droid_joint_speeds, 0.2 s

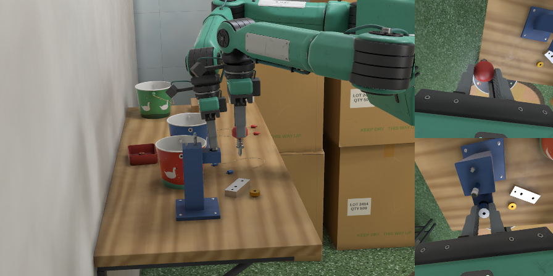R joints 95 30 -103 98 -82 75 -103, 572 -80 192, -7 10 -99, -18 -98 -9, 19. L joints 99 37 -93 105 -82 91 -123, 562 142 292, -1 0 -100, -18 -98 0, 34. Torso joints 684. Base. Camera 942 1497 734, -21 -93 -31, -97 23 -3

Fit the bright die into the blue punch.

[-0.01, 0.00, 0.00, -0.03, 0.00, 0.00, -0.03, 1.00, 0.00, 0.00, 0.00, 0.00, 0.00, 0.00, 0.00, 0.78, 0.001, 0.000, 0.000, 0.00]
